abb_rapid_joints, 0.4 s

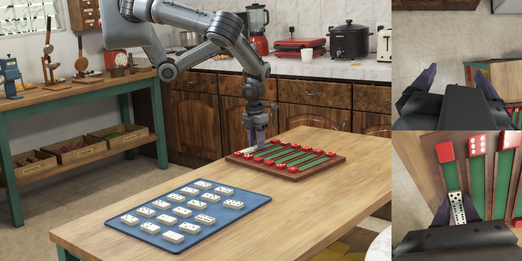R joints 72 43 -113 93 -54 -15 -71, 422 -267 857, 0 0 -100, 48 -88 0, 34. L joints 18 8 -11 104 19 -97 12, 580 255 1057, 41 7 -91, 33 -94 7, 94. Torso joints 720. Base. Camera -57 -2026 1434, 14 95 -27, 98 -17 -8
T_ROB_R: MoveAbsJ [71.9,43.4,-113.4,92.9,-54.5,-14.9,-71.1], vmax, fine, tool0;
T_ROB_R: g_MoveTo 34.0;
T_ROB_L: MoveAbsJ [18.1,7.9,-10.7,103.6,19.3,-97.2,11.9], vmax, fine, tool0;
T_ROB_L: g_MoveTo 94.0;
Set_torso [719.8];
Set_base [0.0,0.0,0.0];

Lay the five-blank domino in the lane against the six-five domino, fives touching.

T_ROB_R: MoveAbsJ [72.9,44.1,-113.0,94.3,-55.6,-14.9,-70.4], vmax, fine, tool0;
T_ROB_R: g_MoveTo 43.9;
Set_base [-0.1,-0.1,0.0];
